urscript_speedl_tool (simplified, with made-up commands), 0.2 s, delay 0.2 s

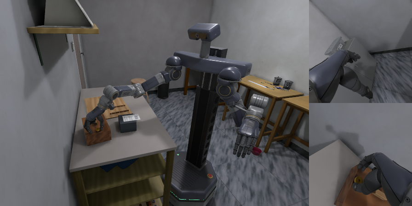R -328 577 810, 0 100 0, -88 0 -48, 43, tips 15 17 125, 23 74 126, 7 75 125, -10 40 66, -21 39 60. L 401 508 599, -12 98 -17, 57 20 79, 96, tips 15 12 123, 21 -106 124, 4 -106 125, -13 -107 122, -28 -104 102. Base. Camera 680, 1 44 90, 100 -3 0

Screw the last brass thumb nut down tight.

right: speedl(in_tool([0.003, 0.047, -0.001, 0.00, 0.00, 0.00]), a=5)
right: rq_move(152)
right: set_thumb([0.002, 0.010, -0.003])
right: set_index([0.000, 0.000, 0.000])
right: set_middle([0.000, 0.000, 0.000])
right: set_ring([0.000, 0.000, 0.000])
right: set_little([0.000, 0.000, 0.000])
left: speedl(in_tool([0.000, 0.000, 0.000, 0.00, 0.00, 0.00]), a=5)
left: rq_move(0)
left: set_thumb([0.000, 0.000, 0.000])
left: set_index([0.000, 0.000, 0.000])
left: set_middle([0.000, 0.000, 0.000])
left: set_ring([0.000, 0.000, 0.000])
left: set_little([0.000, 0.000, 0.000])
set_base([0.000, 0.000, 0.00])
